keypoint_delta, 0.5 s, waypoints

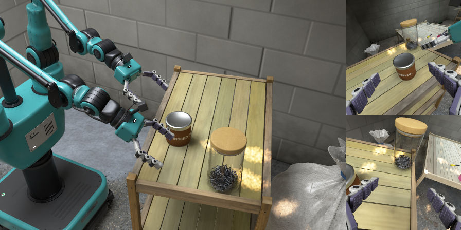R -16 749 761, 79 58 -21, -26 0 -97, 116. L -59 708 984, 72 39 -58, -63 0 -78, 116. Camera 1123, 0 62 78, 100 0 0

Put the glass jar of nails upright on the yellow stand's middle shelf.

R565503491521464496521464495 L500500500500500500500500500
